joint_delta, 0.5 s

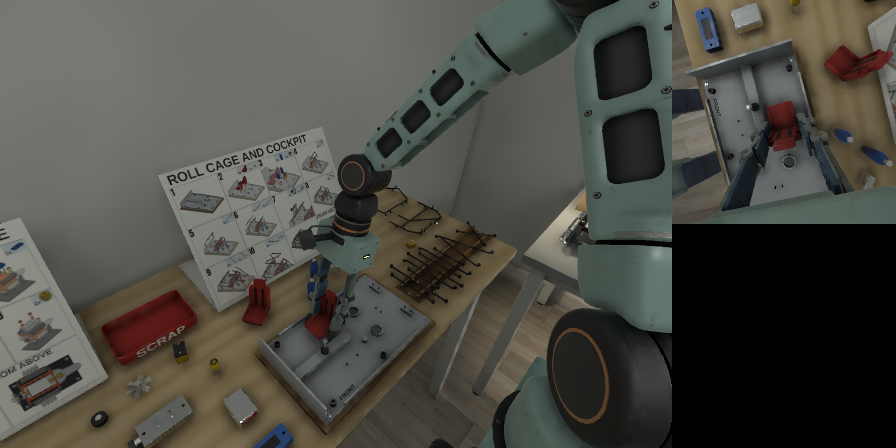R joints 50 39 43 123 -20 32 -85, 419 -22 64, 0 26 -97, 100 1 0, 43. Torso joints 344. Base. Camera 99 294 596, 57 -58 -59, -69 -72 4

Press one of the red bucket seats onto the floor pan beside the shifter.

R537532520490512510461490 B500500500
